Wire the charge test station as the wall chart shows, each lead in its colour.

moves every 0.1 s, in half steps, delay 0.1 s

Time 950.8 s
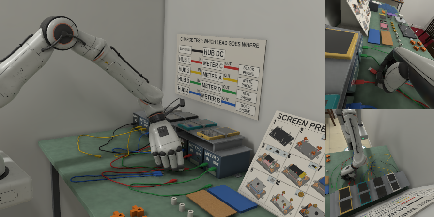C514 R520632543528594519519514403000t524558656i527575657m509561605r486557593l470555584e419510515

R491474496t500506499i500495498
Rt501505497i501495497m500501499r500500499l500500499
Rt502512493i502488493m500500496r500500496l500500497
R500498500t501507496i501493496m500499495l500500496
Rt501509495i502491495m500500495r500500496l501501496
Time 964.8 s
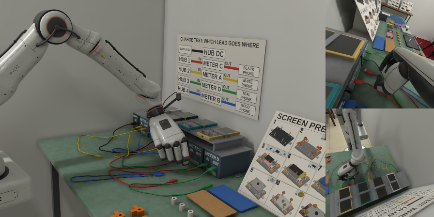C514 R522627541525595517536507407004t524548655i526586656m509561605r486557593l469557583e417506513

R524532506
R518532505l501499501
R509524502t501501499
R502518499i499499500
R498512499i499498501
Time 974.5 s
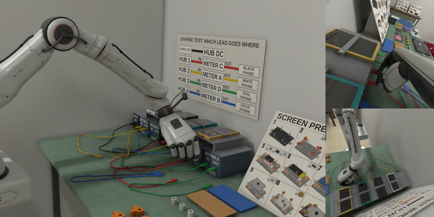C514 R532627547524595520546507411000t524560655i526576657m509565589r485561579l469559572e421511515

hold
hold
R502498501t503516490i503484490m500499501r500500501l500500501
R498498499t502505494i502494494m500498506r500499502l500500504
Rt500492500i499505498m500498512r500497507l501498507
R500496500t499488501i497510499m499501511r501496512
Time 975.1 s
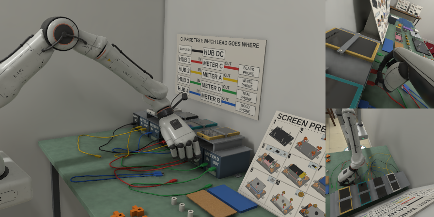C514 R531627547524595520546507411000t525559654i528576656m509563593r485561581l468559574e421511515

R493502498495504495500t499487502i497510501m499500509l501498504
R491504496490508493500t500489501i499506501m500500503r500499506l500500502
R491504498490506494500t500496499i499501500m500500502r500500503l500500502
Rt500501499m500499502l500500502
Ri500499500l501500502
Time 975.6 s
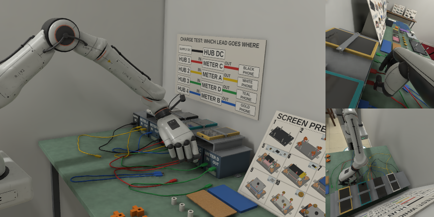C514 R531628546528595514543500410008t524545655i525586656m509563603r486557593l469557580e421512517

Rl501500502
R495494497t500503500i500498500l501498503
R474476489500502500500t500505500i500496500
R449460481500504500500
R423468478500508500500t500501499i500497499r500500499
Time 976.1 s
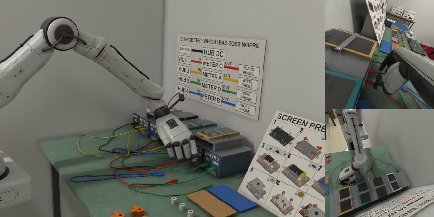C514 R528626545528595513542500409003t524549655i525585657m509561605r486557594l470555584e419510516

R406488475501514502500t501506497i501493497m500500497r500501497l500501497
R399498474501516502500t500499500i500499500m500501500r499500500l500501500
R397500473499516502500t501504499i501495498m500500499r500500499l500500499
R396500471499516502500t500498502i500502502m499500502r500500502l501500502
R394500471499516502500i500501501m499500502
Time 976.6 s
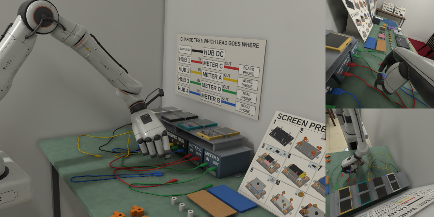C514 R504622538530595510531500405000t525553653i526580656m509562604r486557593l469556584e405498512

R397500473499514502500
R399502472501514502500
R408510474501514504500
R417522478499512504500
R435534483499508504500
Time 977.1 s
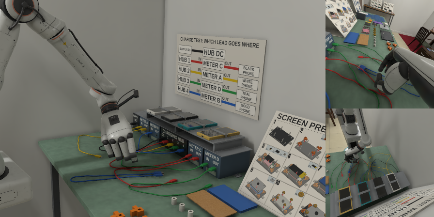C514 R476622531532595506518501402000t525552655i526581657m508562605r486557594l470556585e392491507

R453536488501506502500
R474524491i501500500
hold
hold
R500498500
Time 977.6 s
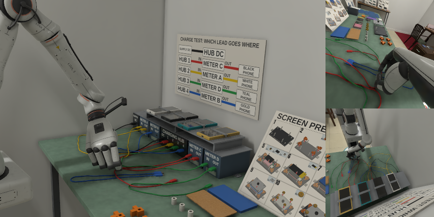C514 R466629528531595505514500401000t525552655i527581657m508562606r486557594l470556585e391491508

R500502500499500502500i499500500
R509514502494500502500m501500500
R517528501492500500500
R513532501i499500500
R504526499
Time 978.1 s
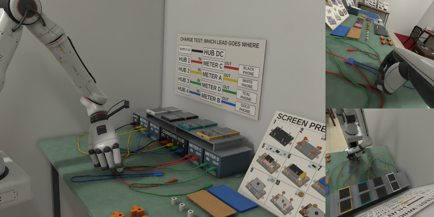C514 R468632528530595501514497401000t525552655i526581657m509562606r486557594l470556585e395493512

R500512500
hold
hold
R512500499502502501500t499496501i499503500
R523500500504504501500t499494501i499505500
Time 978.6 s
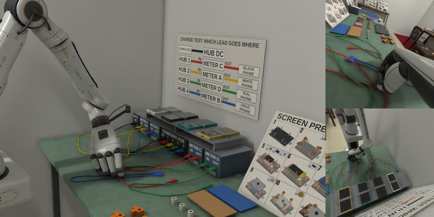C514 R469636529530595501513497401000t525552654i526582657m509562606r486557594l470556585e397495514

R531500500504504501500t499493501i499505500
R535500500504504501500i500504500
R538500502
R538500502t501497501
R538500502
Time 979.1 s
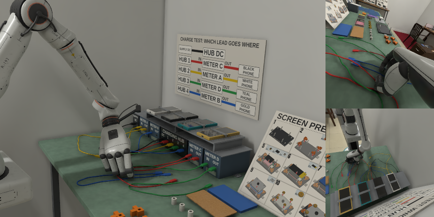C514 R478636529529596503510500401007t523546654i525587657m509562606r486557594l470556585e401497514

R538500504t501499501
R537500504i499499500
R537500506
R533500505t501501500
R528500503i500499500
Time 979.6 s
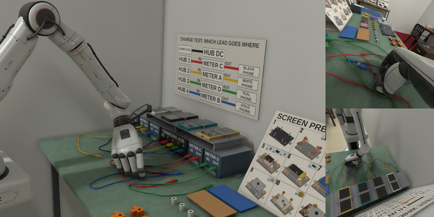C514 R489636531529596503510500401007t524546655i525587656m509562605r486557594l470556585e407501516

R516500500i500499500
Rt500501500
Ri500499500
Rt500501500
Rt500502500i500497500
Rt500505500i501495500
